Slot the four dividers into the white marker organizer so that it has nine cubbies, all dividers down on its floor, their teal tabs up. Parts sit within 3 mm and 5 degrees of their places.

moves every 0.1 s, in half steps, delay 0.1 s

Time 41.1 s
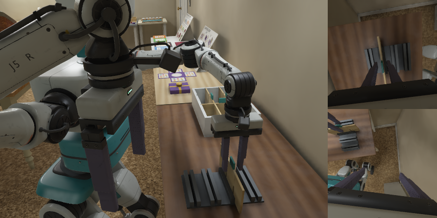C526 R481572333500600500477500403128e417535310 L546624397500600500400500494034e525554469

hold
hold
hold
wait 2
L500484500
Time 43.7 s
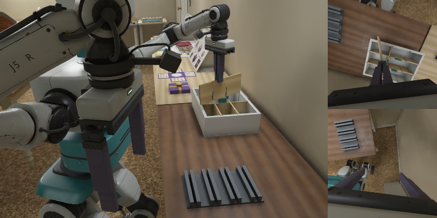C526 R481572333500600500477500403128e417535310 L555592500505600500458502591005e508552551

L514500631505544496500
L512502614505538496500
L510502589504530498500
L507508555504520498500
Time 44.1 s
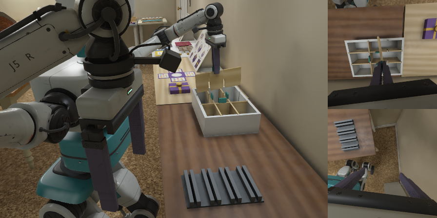C526 R481572333500600500477500403128e417535310 L557592527508600500487501599005e496557562

L504512525
L501508510501502498500
hold
hold
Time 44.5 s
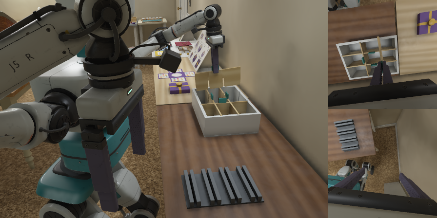C526 R481572333500600500477500403128e417535310 L558594532509600501493500600005e492559564

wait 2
L501510498
L501520498500502500500
L500524500
L500520500
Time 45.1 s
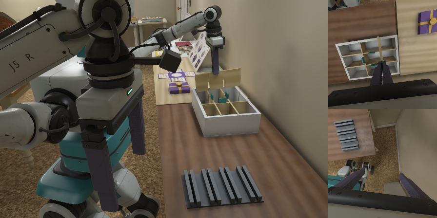C526 R481572333500600500477500403128e417535310 L558597532509600501494500600005e491560565

L500518500
L502520501501500498500
L504522500
L504524500
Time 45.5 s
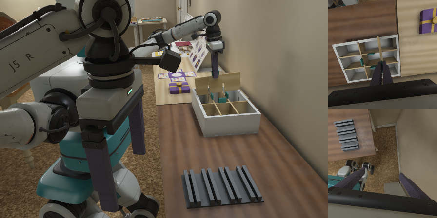C526 R481572333500600500477500403128e417535310 L558601532509600501494500600005e491561565

L504522500
L503522499499500502500
L504524500499500506500
L506528501498500511500
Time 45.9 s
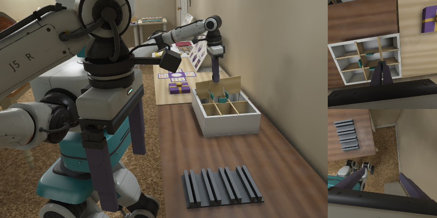C526 R481572333500600500477500403128e417535310 L559606532508600501494500600005e491563565

L505530499500500512500
L505532499501500510500
L503538499499500506500e508498495
L500542500499500502500
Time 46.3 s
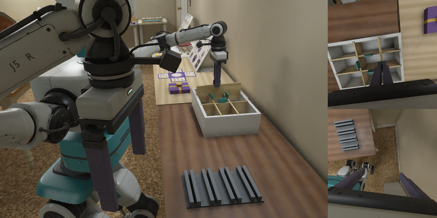C526 R481572333500600500477500403128e417535310 L560613532501600501494499600005e494563564

L500540500
L500540500
L500530500
L500520500
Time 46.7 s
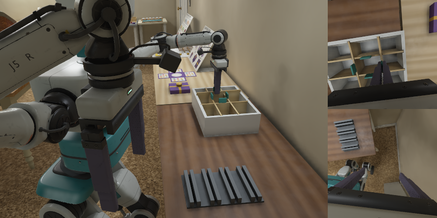C526 R481572333500600500477500403128e417535310 L560623532500600500494500600005e493564564

L500510500
hold
hold
L500500500
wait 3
